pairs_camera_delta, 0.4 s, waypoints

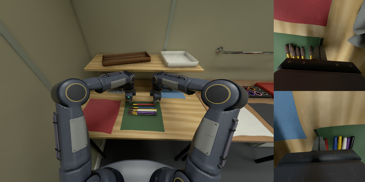R 137 84 705, 0 74 67, -3 67 -74, 2. L -53 80 709, 0 74 67, 2 -67 74, 2. Base. Head 0 42. Camera 549, 0 -74 -67

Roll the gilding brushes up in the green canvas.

R: position x=+0 y=-2 z=-16 rotation rx=+4.7 ry=+0.0 rz=+0.0 grip=+1 | L: position x=+0 y=-1 z=-16 rotation rx=+4.8 ry=+0.0 rz=+0.1 grip=+1 | head pan=+0.0 tilt=+0.1
